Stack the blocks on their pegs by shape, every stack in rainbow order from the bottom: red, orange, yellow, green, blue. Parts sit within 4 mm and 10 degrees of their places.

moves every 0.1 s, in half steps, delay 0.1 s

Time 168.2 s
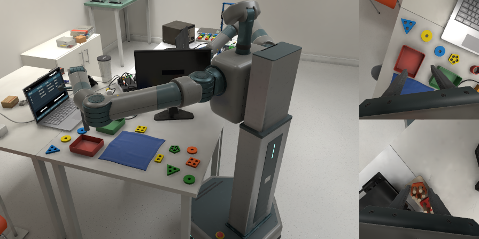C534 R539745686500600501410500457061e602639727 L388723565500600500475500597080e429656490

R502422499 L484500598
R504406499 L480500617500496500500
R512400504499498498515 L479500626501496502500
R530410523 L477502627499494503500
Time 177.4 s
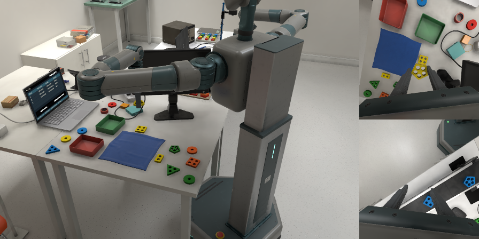C534 R603706760500600500414500450076e672634710 L449706587500600500482500598053e421639507

R501452497e497454502 L501454497e500456500
R501456497e497458502 L501458497e500460500
R502460499e497462502 L501462497e498462501
R502458499e497458502 L502460499e498462501
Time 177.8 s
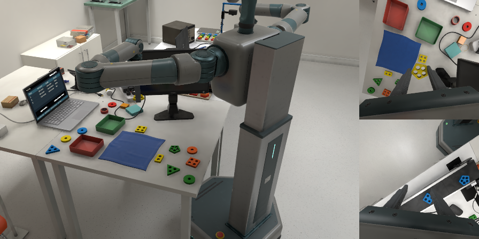C534 R603698760500600500414500450076e672626710 L449698587500600500482500598053e421631506

R502458499e497458502 L502458499e498462501
R501462497e497460502 L501462497e498462501
R501458497e497458502 L499458498e498458501
R501454497e497454502 L499456498e498456501
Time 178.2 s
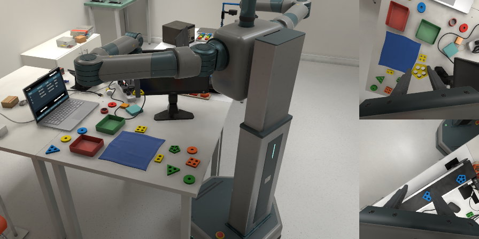C534 R603691760500600500414500450076e672619710 L449691587500600500482500598053e421624507

R499450498e497452502 L501452497e500454500
R501456497e497456502 L501456497e498458501
R501454497e497454502 L501454497e500458500
R501458497e497456502 L502458499e498460501
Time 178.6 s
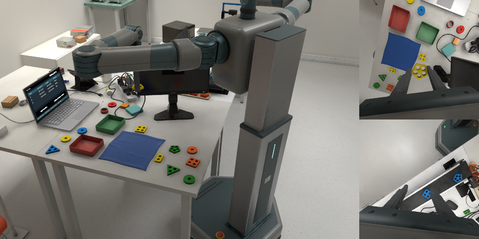C534 R603683760500600500414500450076e672611710 L449683587500600500482500598053e421617506

R499458498e497458502 L502460499e498460501
R501458497e496458505 L502460499e498460501
R501452497e497452502 L501454497e498454501
R501448497e497448502 L501450497e500450500
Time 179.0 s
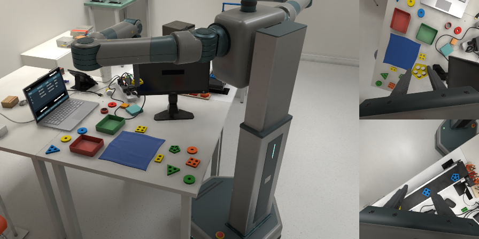C534 R603676760500600500414500450076e672604710 L449676587500600500482500598053e421609507

R501452497e497454502 L501454497e498454501
R501452497e497454502 L501454497e500456500
R502456499e497456502 L501456497e498458501
R502462499e497454502 L501462497e500460500
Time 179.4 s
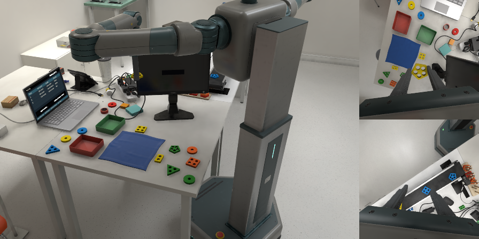C534 R603668760500600500414500450076e672596710 L449668587500600500482500598053e421601507

R501472497e495462503 L501474497e498468501
R501484497e498474501 L501486497
Re495488503
hold
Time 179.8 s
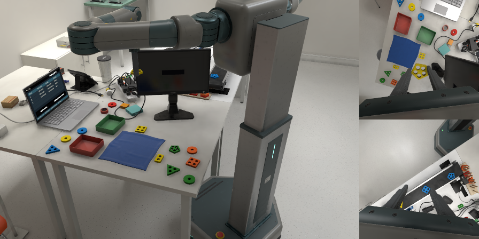C534 R603664760500600500414500450076e672589710 L449664587500600500482500598053e421595506

hold
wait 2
B500500503
B499500510
B498500519
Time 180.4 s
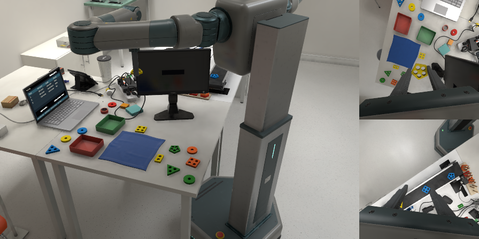C534 R603664760500600500414500449076e671589710 L449664586500600500482500598053e422595506

L501498497 B498500526
B498500533
B497500541
B496501549
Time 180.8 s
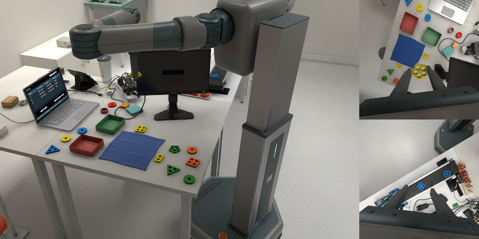C534 R589664760500600500418500443076e661589716 L449664576500600500475500597053e427595494

B496501555
B496500560
B495500565
B495500571
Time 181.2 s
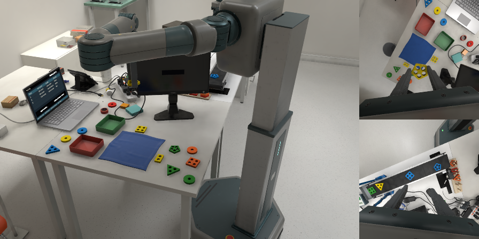C534 R559664758500600500428500431076e638589726 L450664554500600500460500591053e442595469

B495500575
B494500578
B494500581
B494500583
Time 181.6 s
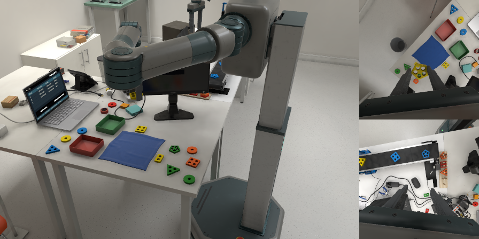C534 R519664748500600500445500417076e603589733 L458664524501600500440500580053e469595440

B494500584
B494501584
B494501583
B494500582
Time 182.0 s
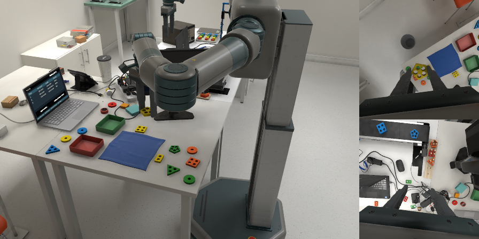C534 R478664725500600500467500405076e563589732 L475664494500600500422500563053e506595414

B494500581
B494500578
B495500574
B495500570
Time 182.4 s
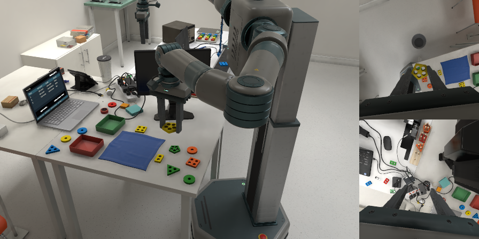C534 R445664694500600500491500400076e526589721 L497664469500600500409500542053e547595399

B495500565
B496500559
B496500554
B496501547
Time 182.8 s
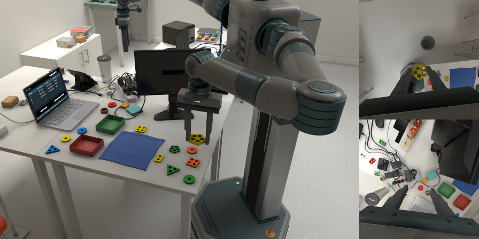C534 R424664664500600500511500401076e498589706 L520664453500600500403500524053e581595395

B497501540
B498500533
B498500526
B499500517
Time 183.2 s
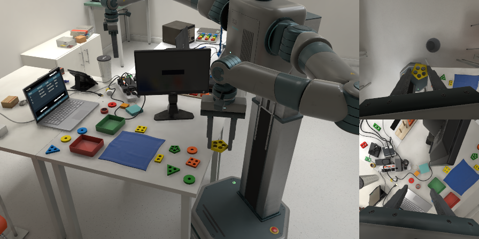C534 R415663643500600500523500403076e482589694 L535664445500600500401500512053e604595395

B500500509
hold
hold
hold
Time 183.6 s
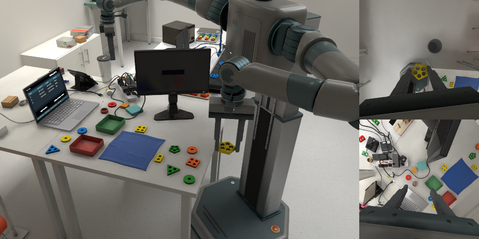C534 R412664637500600500526500404076e478589690 L540664444500600500400500508053e610595396

hold
R499514506
R495534513
R489566522500498500500
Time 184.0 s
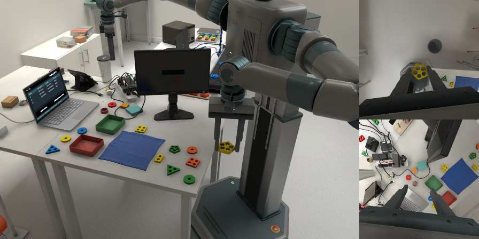C534 R412665637500600500526500404076e478589690 L540664444500600500400500508053e610595396

R482588531
R479608536500496500500
R476616540
R475620541501496502500e479536483 Le499500498
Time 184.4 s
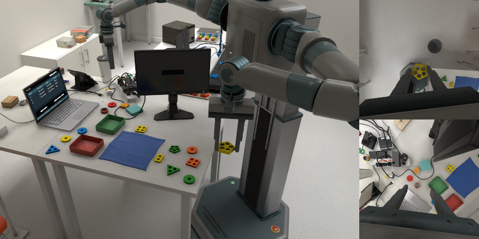C534 R408681643501600500528500404076e477592689 L539664444500600500400500508053e610595396

R475620541499496503500
R476620543499496503500
R476620543499496503500
R476620540499496503500
